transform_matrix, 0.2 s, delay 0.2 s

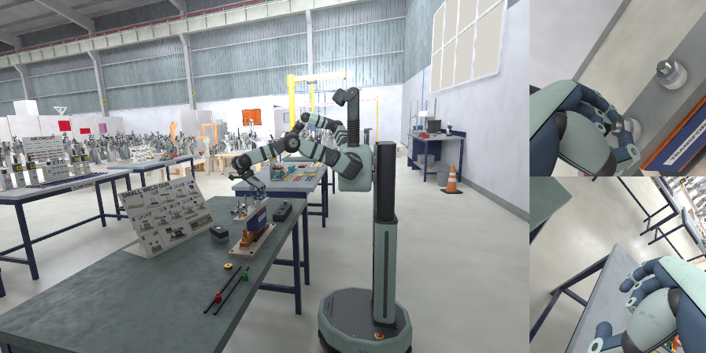R 509 -409 314, 0 0 -100, 98 -20 0, 26, tips 13 13 91, 13 66 91, 5 37 62, -8 34 55. L 476 373 163, 0 0 -100, 100 -10 0, 4, tips 15 -27 90, 15 -51 91, 5 -37 53, -8 -36 47. Base. Camera 54 1549 518, 31 -93 -19, -95 -30 -6
right matrix: 0.198 0.980 0.003 0.509 0.980 -0.198 -0.002 -0.409 -0.001 0.004 -1.000 0.314; gripper: 0.026; thumb: 0.013 0.013 0.091; index: 0.013 0.066 0.091; middle: 0.005 0.037 0.062; ring: -0.008 0.034 0.055
left matrix: 0.096 0.995 0.003 0.476 0.995 -0.096 -0.003 0.373 -0.003 0.003 -1.000 0.163; gripper: 0.004; thumb: 0.015 -0.027 0.090; index: 0.015 -0.051 0.091; middle: 0.005 -0.037 0.053; ring: -0.008 -0.036 0.047
base: 0.000 0.000 0.000

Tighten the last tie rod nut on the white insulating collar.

right matrix: 0.198 0.980 0.004 0.510 0.980 -0.198 -0.003 -0.409 -0.002 0.004 -1.000 0.314; thumb: 0.013 0.012 0.091; ring: -0.008 0.034 0.056
left matrix: 0.087 0.996 0.008 0.478 0.996 -0.087 0.004 0.375 0.005 0.008 -1.000 0.164; gripper: 0.006; thumb: 0.015 -0.026 0.090; index: 0.015 -0.052 0.091
